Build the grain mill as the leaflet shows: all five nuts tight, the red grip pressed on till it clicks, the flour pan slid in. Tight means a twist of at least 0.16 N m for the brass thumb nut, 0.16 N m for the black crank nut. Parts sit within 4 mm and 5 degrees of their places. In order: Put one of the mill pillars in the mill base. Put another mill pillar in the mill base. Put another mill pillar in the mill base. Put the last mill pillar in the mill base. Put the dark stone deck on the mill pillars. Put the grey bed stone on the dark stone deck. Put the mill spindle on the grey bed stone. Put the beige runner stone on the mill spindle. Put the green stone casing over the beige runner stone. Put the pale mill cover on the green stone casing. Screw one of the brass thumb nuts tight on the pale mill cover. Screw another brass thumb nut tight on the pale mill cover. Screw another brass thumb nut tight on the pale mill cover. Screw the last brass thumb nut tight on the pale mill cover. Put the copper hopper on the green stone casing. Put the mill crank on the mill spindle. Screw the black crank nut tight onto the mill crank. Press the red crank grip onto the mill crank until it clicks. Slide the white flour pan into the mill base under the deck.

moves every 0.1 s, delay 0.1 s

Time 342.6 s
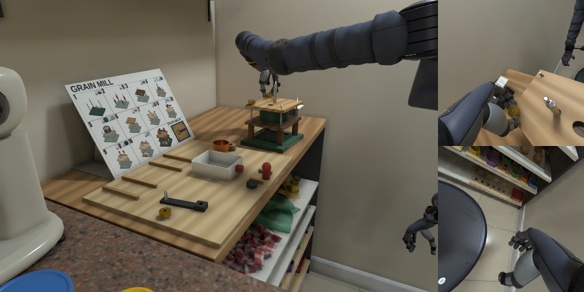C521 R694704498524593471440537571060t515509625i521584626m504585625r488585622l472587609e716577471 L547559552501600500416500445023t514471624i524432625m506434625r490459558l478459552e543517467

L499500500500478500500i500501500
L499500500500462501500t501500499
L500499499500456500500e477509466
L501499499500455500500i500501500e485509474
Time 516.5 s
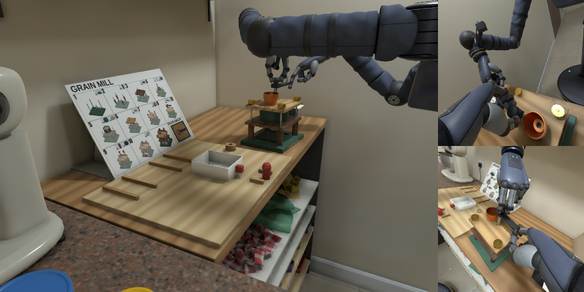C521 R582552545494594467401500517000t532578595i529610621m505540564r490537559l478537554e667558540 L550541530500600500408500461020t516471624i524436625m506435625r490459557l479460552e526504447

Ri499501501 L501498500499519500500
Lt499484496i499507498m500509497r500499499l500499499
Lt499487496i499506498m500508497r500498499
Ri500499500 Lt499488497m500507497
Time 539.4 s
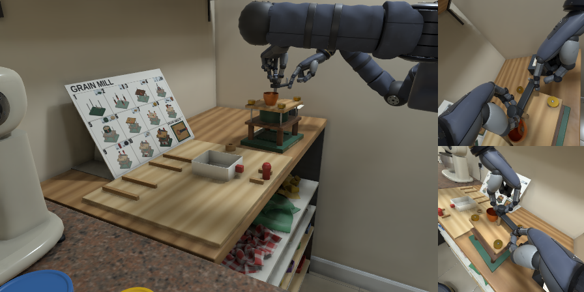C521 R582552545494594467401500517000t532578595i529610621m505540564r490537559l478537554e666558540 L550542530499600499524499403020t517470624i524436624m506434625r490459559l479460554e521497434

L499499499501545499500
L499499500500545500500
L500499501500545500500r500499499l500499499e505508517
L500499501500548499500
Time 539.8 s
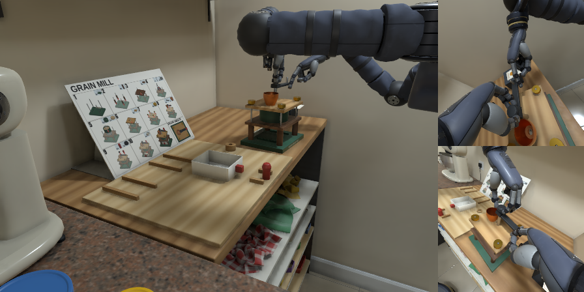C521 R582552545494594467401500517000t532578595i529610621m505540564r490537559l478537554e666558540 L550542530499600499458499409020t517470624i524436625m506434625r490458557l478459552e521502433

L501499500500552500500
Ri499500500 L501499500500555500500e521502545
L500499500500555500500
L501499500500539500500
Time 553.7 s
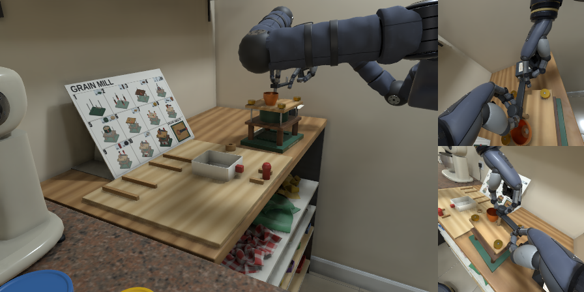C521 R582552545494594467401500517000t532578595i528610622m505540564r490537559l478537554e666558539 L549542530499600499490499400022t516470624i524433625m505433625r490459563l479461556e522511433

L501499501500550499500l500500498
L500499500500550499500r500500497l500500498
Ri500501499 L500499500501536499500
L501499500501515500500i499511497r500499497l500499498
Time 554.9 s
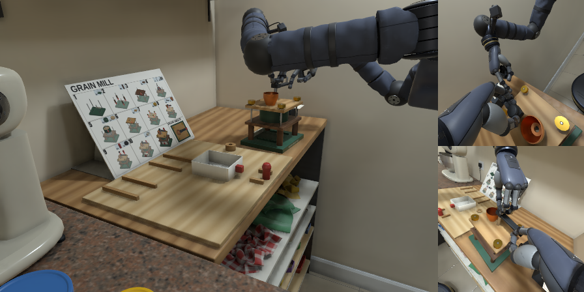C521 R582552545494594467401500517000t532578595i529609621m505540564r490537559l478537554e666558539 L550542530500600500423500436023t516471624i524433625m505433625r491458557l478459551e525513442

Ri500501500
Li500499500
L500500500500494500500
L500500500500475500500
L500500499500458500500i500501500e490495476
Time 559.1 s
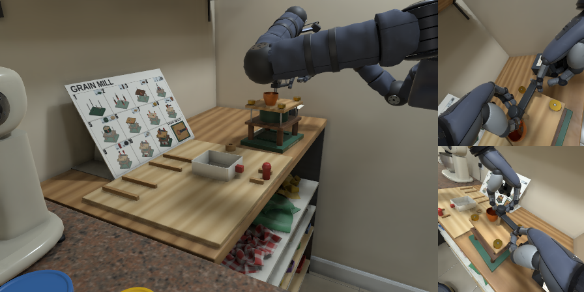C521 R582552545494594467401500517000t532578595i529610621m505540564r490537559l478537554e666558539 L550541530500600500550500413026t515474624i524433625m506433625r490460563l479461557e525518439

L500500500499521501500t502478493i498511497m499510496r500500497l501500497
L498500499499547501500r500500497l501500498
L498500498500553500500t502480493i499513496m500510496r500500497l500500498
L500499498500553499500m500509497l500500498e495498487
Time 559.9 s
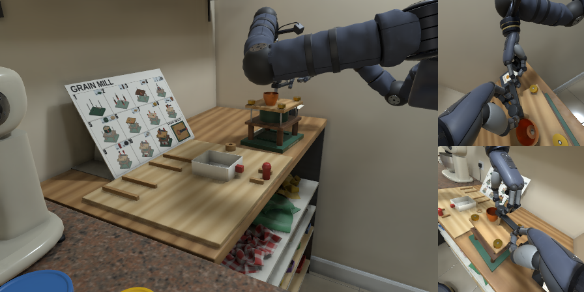C521 R582552545494594467401500517000t532578595i529610621m505540564r490537559l478537554e666558539 L550542530499600500447499416021t515470624i525434625m506436625r490459558l479460553e524519436

L500498500500525499500r499499499l500499499
hold
hold
hold
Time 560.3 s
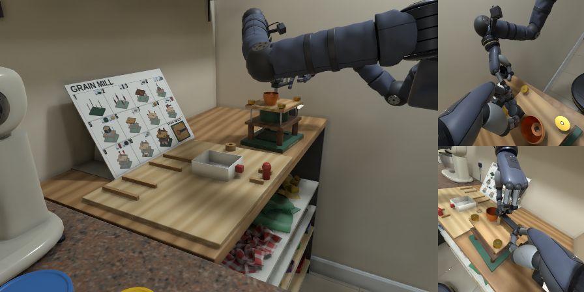C521 R582552545494594467401500517000t532578595i529610621m505540564r490537559l478537554e666558539 L550541531500600500423500437021t515470624i525434625m506436625r490458557l478459552e527518443

hold
Ri500501501 Lt501484495i498510497m500507497r500499499
Lt500494498i499504499m500503499
L500500499t500501500i500499500m500499500r500501500
Ri500501499 Lt500502500i500498500m500498500r500501500
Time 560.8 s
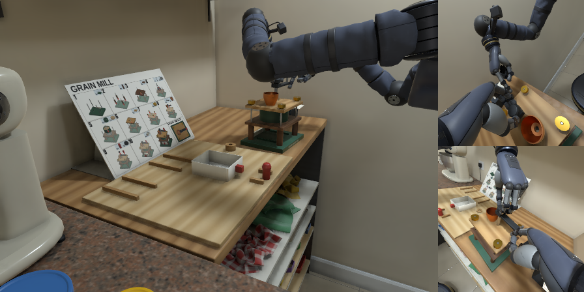C521 R582552545494594467401500517000t532578595i529611622m505540564r490537559l478537554e666558539 L550541531500600500423500436021t515471624i524434625m506435625r490457556l478459551e527518443

Li500498500m500498500
hold
Ri500499500 L500499500500498501500i500499500
L500500500500480501500e493497485
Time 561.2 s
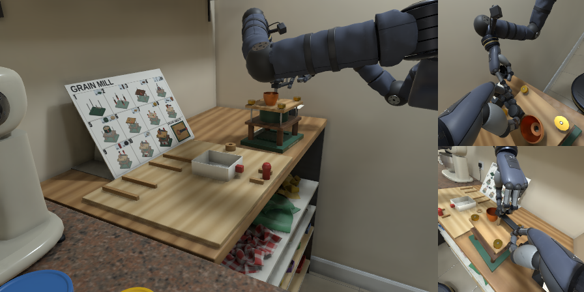C521 R582552545494594467401500517000t532578595i529611621m505540564r490537559l478537554e666558539 L550542530500600500423500436026t515473624i524431625m506433625r490458556l478459551e527518443

L500500500500460500500
L501500498500451500500i500501500e492502477
L502500498501450500500e500515490
L501500500501448500500e506520502
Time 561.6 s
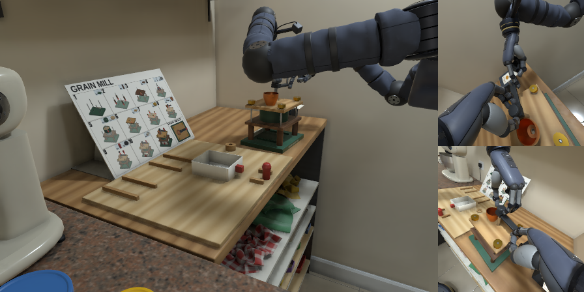C521 R582552545494594466401500517000t532578595i529610621m505540564r490537559l478537554e666558539 L549542531499600499453499412026t515473624i524431625m506433625r490458556l478459551e524518436

L500500502500446500500t500501500i499500500m500499500r500500502l500501502
L500499502500445500500i499505500r500502510l501502508
L501499500500445500500l501502508
L501499499500473500500t500501500
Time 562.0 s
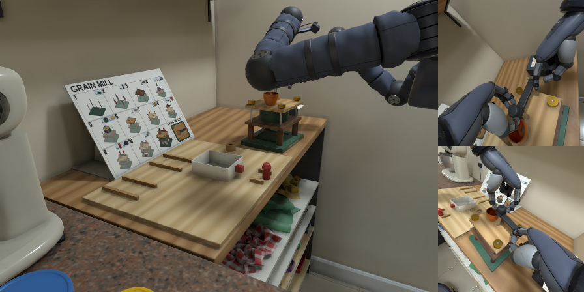C521 R582552545494594467401500517000t532578595i529610621m505540564r490537559l478537554e666558539 L549542530500600500539500408027t515474624i524432625m506432625r490459559l478460554e527523440

L500500500500517501500t501495499i500501499m500503499r500499501l500500501
L499501499499546501500t501486497i499504498m500507498r500499498l500500498
L498501498499555500500t502480495i499507498m500509497r500500497
L499500499500555499500t501480494i499509497m500510496r500500497l501500497
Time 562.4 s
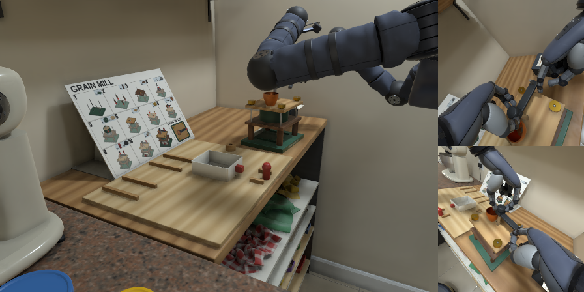C521 R582552545494594466401500517000t532578595i529610621m505540564r490537559l478537554e666558539 L550541531499600500532500405023t516472624i524435625m506432625r490460565l479461559e526523439

L500499501500554499500t500482494r500500497
L501499501500554500500t500482494i499510497m500512496r500500497l501499498
L501499501501555500500t499482494r500500497l501499498
L500498500501543499500l500500498
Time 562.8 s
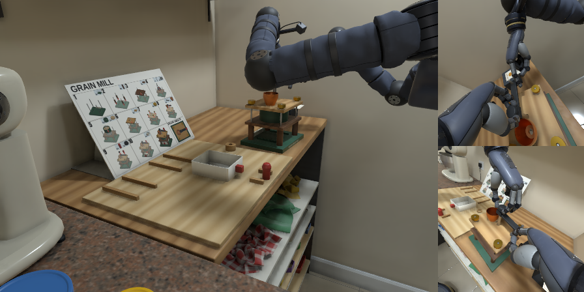C521 R582552545494594467401500517000t532578595i529610621m505540564r490537559l478537554e666558539 L550542530499600499453499412020t517470623i524437624m506433624r490460562l479461556e526522438

L500498500500521499500i498508498r500499497l500500498
L501499499500506500500
L501499499r500499497l500499498
hold
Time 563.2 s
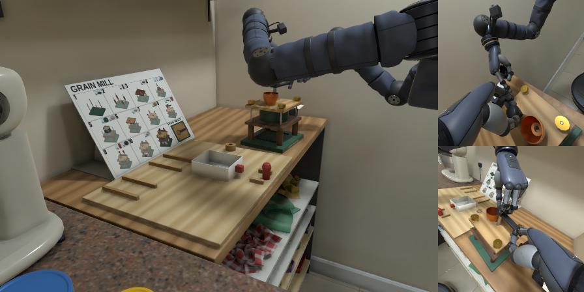C521 R582552545494594467401500517000t532578595i529610621m505540564r490537559l478537554e666558539 L550542531500600500423500437020t516470624i523437625m506433625r490459558l479460553e528521444

Lt500488497i499505499m500507498
Lt500497500i500501500m500502500r500500501l500501501
Lt500501500i500499500m500499500
Lt500502500i500498500m500498500
hold
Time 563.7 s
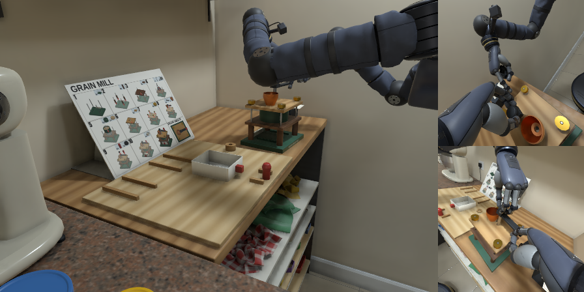C521 R582552545494594467401500517000t532578595i529610621m505540564r490537559l478537554e666558539 L550541531500600500423500437023t516472624i523436625m506432625r490459558l478460553e528521444

hold
L500500500500493500500m500500499
L500501500500472500500
L499501499500454500500
L500499498500448500500
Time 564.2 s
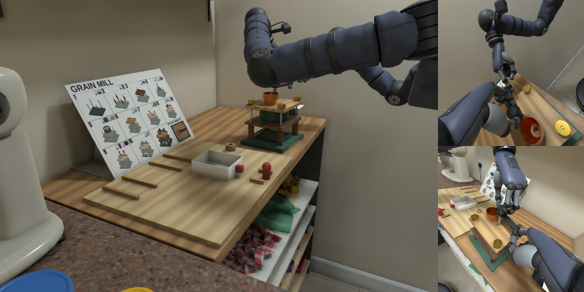C521 R582552545494594466401500517000t532578595i529610621m505540564r490537559l478537554e666558539 L550541531499600500429500429026t516473624i523435625m506431625r490459558l478460553e527522441

L501499499500447500500e500509493
L501500501501446500500
L501500502501445500500t499497500i500499500m500499500r500501508l501501507
L500500501500444500500t500495499i500502500m500501500l501501506
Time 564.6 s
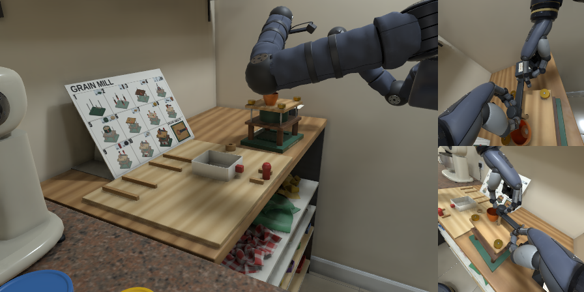C521 R582552545494594467401500517000t532578595i529610621m505540564r490537559l478537554e666558539 L550542530499600499499499400026t516473624i523434625m506430625r490459558l478460553e526525437

L500499500500455500500t501487497i500506499m500506499r500500504l501500503
L500499500500495500500t502480494i499511497m500511497r500500497l501499498
L500500500499534500500t502481494r500500497
L499500498499552500500t501480493i498511496m500512496r500500497l501500497
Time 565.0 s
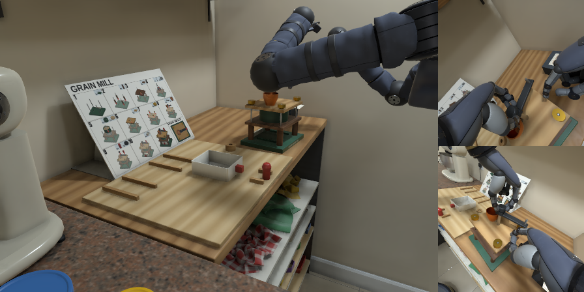C521 R582552545494594466401500517000t532578595i529610621m505540564r490537559l478537554e666558539 L550542531500600500557500418021t516470624i524436625m506431625r490460564l479461558e529525444

L499499498500556500500i498510497r500500497l500500498
L499499500500555500500l500500498
L500499501500554499500r500500497l500500498
L501499501500555499500
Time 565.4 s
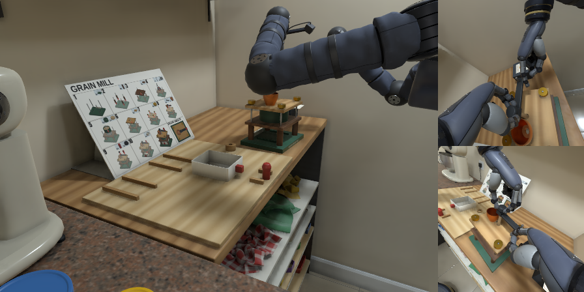C521 R582552545494594467401500517000t532578595i529610621m505540564r490537559l478537554e666558539 L549542530499600499482499402020t516469624i523437625m506432625r490460560l479461554e526524437

L501499501501552499500r500499498l500499498
L500499500501533499500
L501499500
Lt499484495i499508498m500509497r499499499l500499499
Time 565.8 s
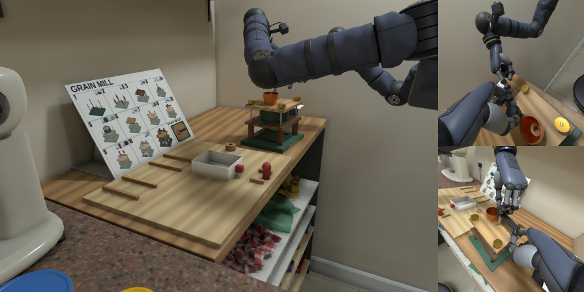C521 R582552545494594467401500517000t532578595i529610621m505540564r490537559l478537554e666558539 L549542530500600500424500435020t517469624i523437625m506432625r490459558l479460552e528522445

Lt499488496i499506498m500507497
Ll500499499
L500499500r500499499
Lt499493498i500503499m500504499
Lt500499500i500500501m500500501r500500501
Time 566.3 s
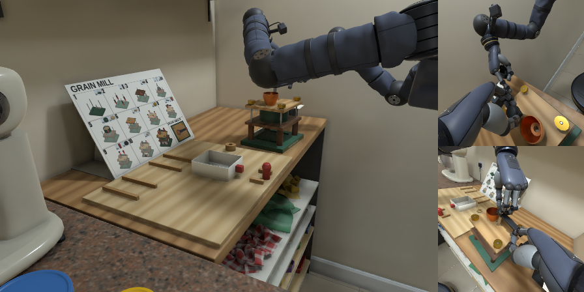C521 R582552545494594467401500517000t532578595i529610621m505540564r490537559l478537554e666558539 L550542530500600500423500436020t516470624i523437625m506432625r490458556l478458551e529522445

Lt500501500i500498500m500498500r500501501
Lt500502500i500498500m500498500l500500501
hold
Li500499500m500499500
L500500500500488500500
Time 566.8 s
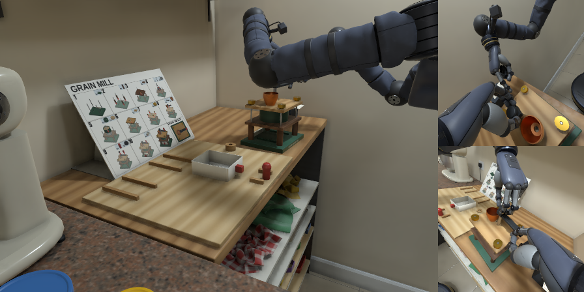C521 R582552545494594467401500517000t532578595i529610621m505540564r490537559l478537554e666558539 L550541530500600500423500436026t516472624i524434625m506429625r490459557l478458552e529522445

L500500500500466500500m500501500
L500501499500451500500m500503500
L500500499501447500500
L501499500501446500500
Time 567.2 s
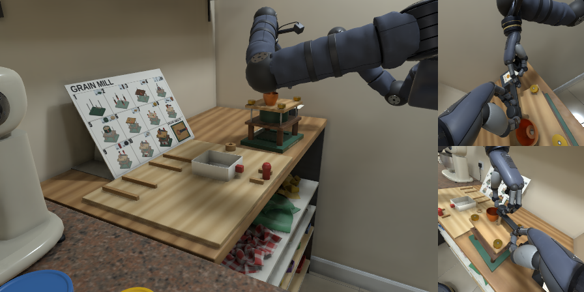C521 R582552545494594467401500517000t532578595i529610621m505540564r490537559l478537554e666558539 L549542530499600499466499406026t516472624i524433625m506430625r490459557l478458552e526524438

L501500500500446500500
L501500501500445500500t499499500r500501509l501503508
L500499501501444500500t500491498i500505499m500506498r500501507l501502506
L500499500501465500500t501482495i499509498m500509497r500500503l501501503
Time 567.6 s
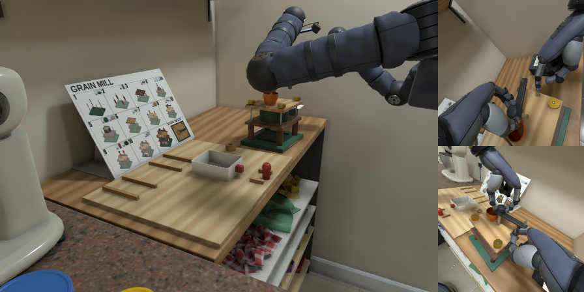C521 R582552545494594467401500517000t532578595i529610621m505540564r490537559l478537554e666558539 L550542530500600500545500411026t516473624i524434625m506431625r490460562l479461556e527524440

L500500500499509500500t502479493i499510497m499511496r500500497l501499498
L499500499499542500500t501481494r500500497
L498499498500554500500t501481494i499509497m499512496r500500497l500500498
L499499499500555500500m500512496r500500497l500500498
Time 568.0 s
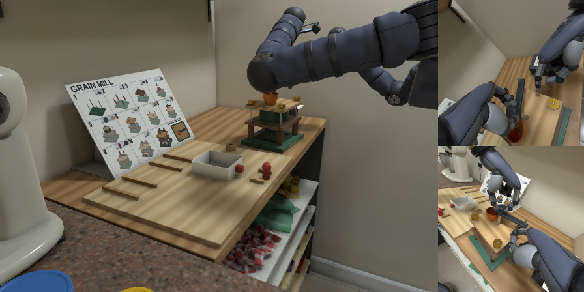C521 R582552545494594467401500517000t532578595i529610621m505540564r490537559l478537554e666558539 L550542530500600500526500404020t516469623i524437624m505432625r490460561l479460555e527524440

L500499501500555500500l500500498
L501499501500554499500i498508498r500499497l500499498
L501499501500555499500
L500498500501547499500
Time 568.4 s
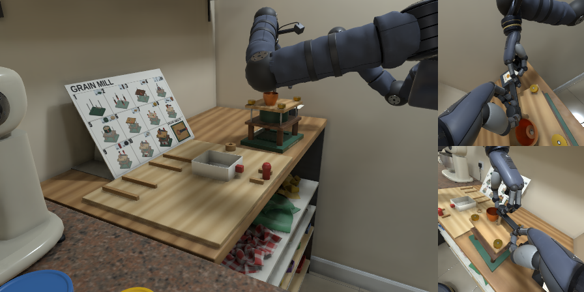C521 R582552545494594467401500517000t532578595i529609622m505540564r490537559l478537554e666558539 L550542530499600499448499415019t519469623i524437624m505433625r490459558l479460553e526523438

L501498500501526499500t497483494r500499499l500499498
hold
Lt494484494r500499499
hold
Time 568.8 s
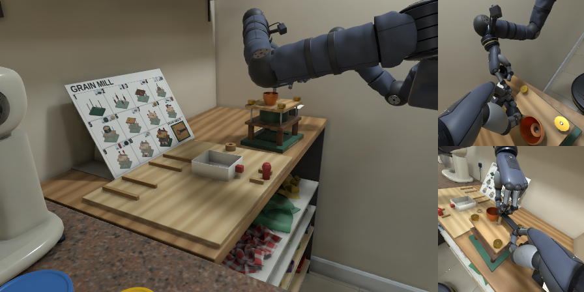C521 R582552545494594467401500517000t532578595i529609622m505540564r490537559l478537554e666558539 L550542530500600500423500436016t520467623i523440624m505433625r490458557l478458551e528522444

L499499500500507500500t493485495i500503499r499499499
L498499501500522501500
L499499502500535501500t494488496i500501500
L499499502500541500500t494490496i500499500
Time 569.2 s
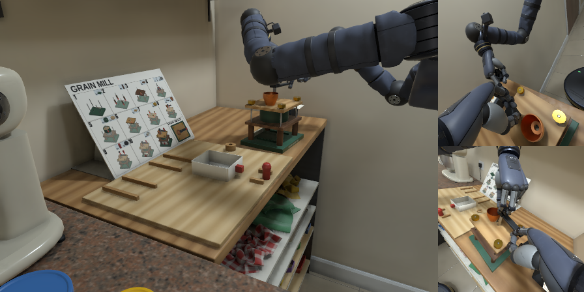C521 R582552545494594467401500517000t532578595i529610622m505540564r490537559l478537554e666558539 L550542530499600500411500455012t519465623i523442623m506433625r490457556l478458551e530521447

L500498502500536500500t493493497
L500498502500520500500t497491497i500502499m500509497
Li500503500
Lt496492498
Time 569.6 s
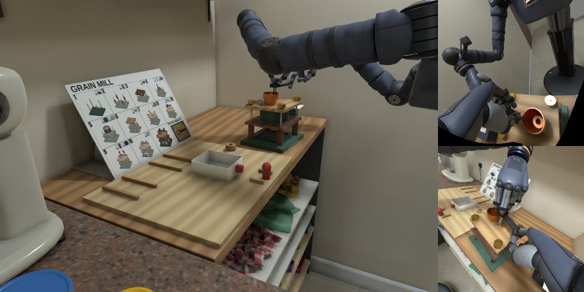C521 R582552545494594467401500517000t532578595i529610622m505540564r490537559l478537554e666558539 L550542529500600500400500494009t521463622i523442623m506436624r490457556l478458551e535516458

L500499503t495494498m500507498
Lt495495498i500499500m500506498
Lt494501500i500495501m500503499r500500503l501501503
Lt494510502i501489502m500497500r500501504
Lt494513502i501488502m500495500r500502508l501502507
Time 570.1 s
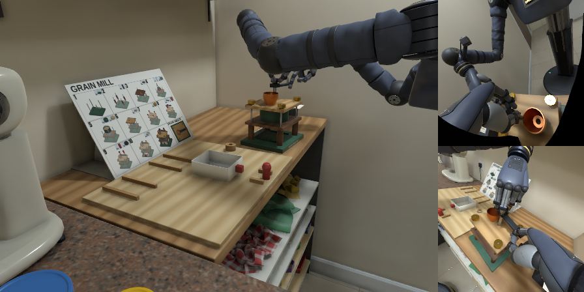C521 R582552545494594467401500517000t532578595i529610621m505540564r490537559l478537554e666558539 L550542530500600500400500494008t521462622i523443623m506435625r490457556l478458551e535516459

Lt493513501m500495500r500501504l500501504
Lt494509500
Lr500500502l500500502
Lt500500501
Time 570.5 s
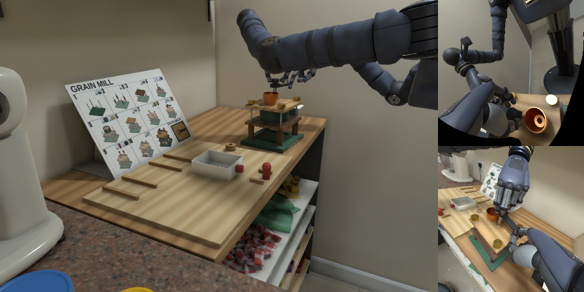C521 R582552545494594467401500517000t532578595i529610621m505540564r490537559l478537554e666558539 L550541531500600500400500494031t515477624i524431626m506430625r490459563l478460557e536515459

Lt501498500
Lr500500502l501500501
L500500500500492500500
L500501500500471500500r500501501e484509475
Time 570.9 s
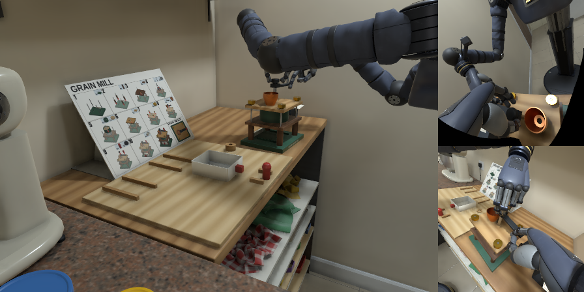C521 R582552545494594467401500517000t532578595i529610621m505540564r490537559l478537554e666558539 L550541530500600500400500494032t514477625i524431626m506430625r490459565l478461559e536515459

L499500499500454500500
L499500498500448500500
L500499499501447500500
L501499500501447499500
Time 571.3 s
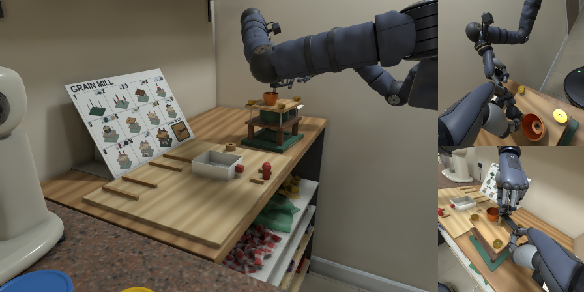C521 R582552545494594467401500517000t532578595i529610621m505540564r490537559l478537554e666558539 L549542530499600499420499440031t515476624i524431626m506430625r490460566l479461559e528520446

L502500501501456499500m500501500
L501500501501476499500
L500500500
hold
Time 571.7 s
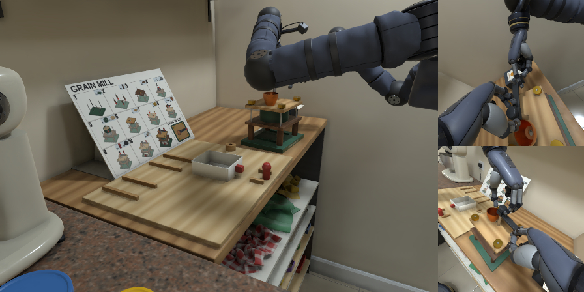C521 R582552545494594466401500517000t532578595i529610621m505540564r490537559l478537554e666558539 L550541531500600500468500405031t515476624i524431626m506430625r490460566l479461559e525522436

Lt500496500i500506500m500505500
hold
Li500506500m501500500
Lm500502499
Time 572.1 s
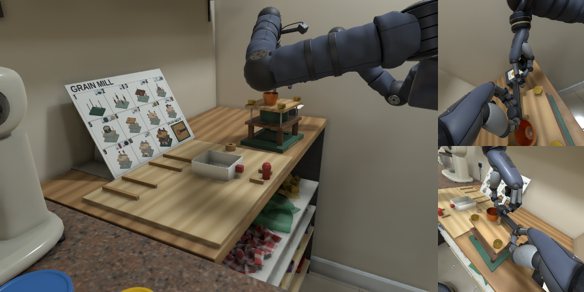C521 R582552545494594467401500517000t532578595i529610621m505540564r490537559l478537554e666558539 L550541531500600500469500405025t515474624i524435626m506433625r490460566l479461559e525522436

Lt502484496i499508498m500508497r500499498l500500499
Lt503475491i498512495m499514495r500500497l500500497
hold
Lt502476492i498511496m499514495r500500497
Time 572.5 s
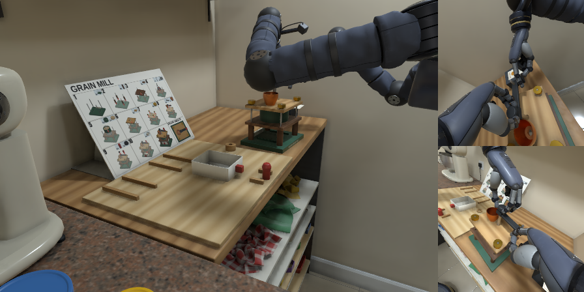C521 R582552545494594467401500517000t532578595i529610621m505540564r490537559l478537554e666558539 L550542530500600500469500405019t515471624i524439625m506434625r490460564l479461557e525522436

Lr500500497l501499498
Ll501499498
L500499499500503500500t501477492r500500497l501499498
L500499499500510500500t501478493i498510497l500500498
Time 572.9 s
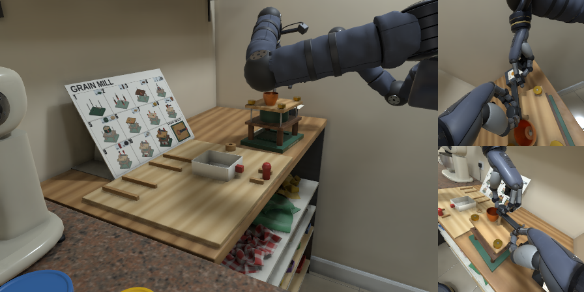C521 R582552545494594467401500517000t532578595i529610621m505540564r490537559l478537554e666558539 L550542530500600500468500405019t516470624i524439625m505434625r490460561l479460555e525522436

L500499500500514500500
L500499500500509500500t500480493m500512495r500499497l500500498
Li499509497m500512496
Lt500481494l500499498
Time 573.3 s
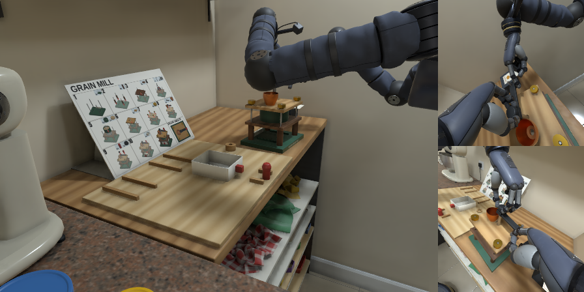C521 R582552545494594467401500517000t532578595i529610621m505540564r490537559l478537554e666558539 L550542530500600500455500411019t516471624i523439625m505434625r490460558l479460552e525522437

Lm501511496r500499499
Lt500482494i498508497l500499499
L501499500500502500500r500498499
L501500500499519501500t500480493i498509497m500512495
L500499500499539501500t500477492i498511497m499514495
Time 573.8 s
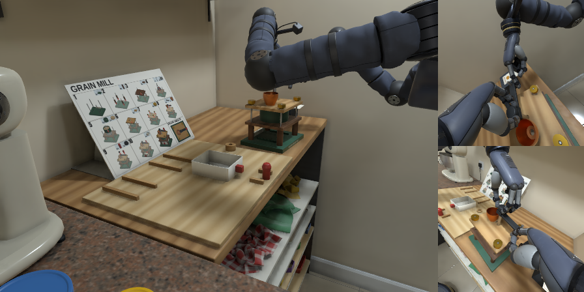C521 R582552545494594467401500517000t532578595i529610622m505540564r490537559l478537554e666558539 L550542530500600500451500413019t516471624i523439625m506434625r490458556l478458551e526522437

L501499500500534500500t499473490i498513496m499515494
Ri499501499 L501499500501515499500t498473489
Lt497475490i499509496m500515493
Ri499503499 Lt495477491
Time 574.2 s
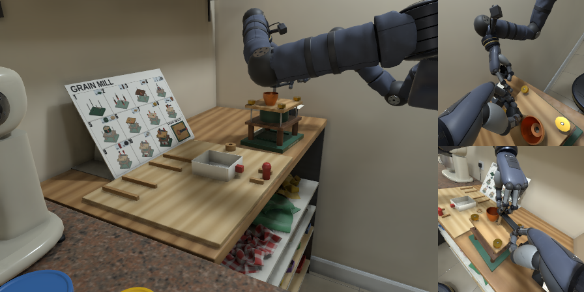C521 R582552545494594466401500517000t532578595i529608622m505540564r490537559l478537554e666558539 L550542531500600501423500436016t519468623i523441625m505434625r490457556l478458551e528521444

Ri500503499 Lt495479492i499507497m501514494
Lm501515493
Ri500502499 L501499500499507501500t494480492i498506498
L500499500499521501500
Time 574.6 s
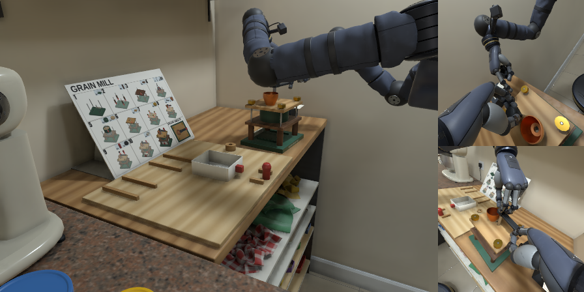C521 R582552545494594467401500517000t532578595i529609622m505540564r490537559l478537554e666558539 L550542530500600501423501436016t518468623i524442624m505434625r490457556l478458551e528521444

Ri499503499 L500499500500528500500
L500499501500518500500
Ri500501500 L499499502
Ri501500500 Lt494480493i500504499m500517493
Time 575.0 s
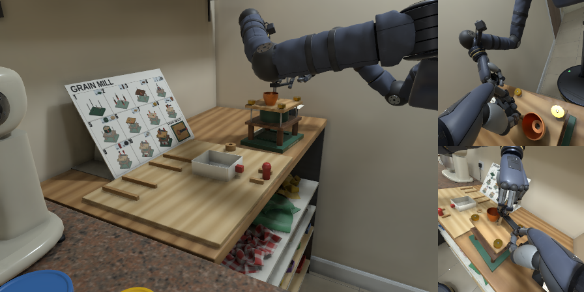C521 R582552545494594467401500517000t532578595i528611621m505540564r490537559l478537554e666558539 L550542530500600500408500461012t517466623i523444623m506434625r490457556l478458551e531519450

hold
Ri500499500 Lt496488496i500502499m500511496
Lt499498499i500499500m499502499
Lt500502499i500497500m499499499
